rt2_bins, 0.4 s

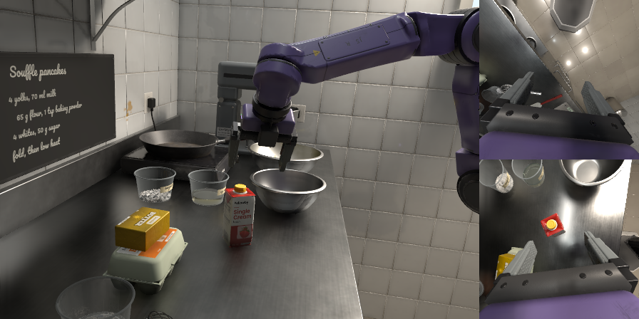R 418 -546 1111, -19 -42 -89, -87 49 -5, 94. L 418 -76 1250, 0 0 -100, 0 100 0, 94. Camera 885 41 1320, -56 -78 -27, -82 57 6

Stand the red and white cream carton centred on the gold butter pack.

0 131 120 105 120 139 157 0 128 128 128 128 128 128 0
